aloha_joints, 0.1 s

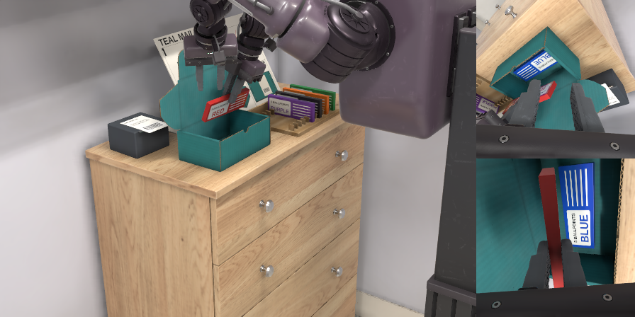R joints 107 37 -117 97 -56 -4 61, 592 -148 1104, 37 10 -92, -93 4 -37, 12. L joints 129 30 -123 115 -46 10 132, 500 34 1200, 30 -29 -91, 70 71 0, 32. Torso joints 888. Base. Camera -451 1144 1647, 57 -72 -40, -79 -61 -2
[2.255, 0.524, -2.138, 1.998, -0.803, 0.169, 2.305, 0.29, 1.867, 0.643, -2.044, 1.687, -0.970, -0.076, 1.058, 0.11, 0.888, 0.000, 0.000, 0.000]

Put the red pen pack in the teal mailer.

[2.255, 0.524, -2.138, 1.999, -0.803, 0.169, 2.306, 0.29, 1.867, 0.628, -2.042, 1.688, -0.962, -0.082, 1.028, 0.08, 0.888, 0.000, 0.000, 0.000]
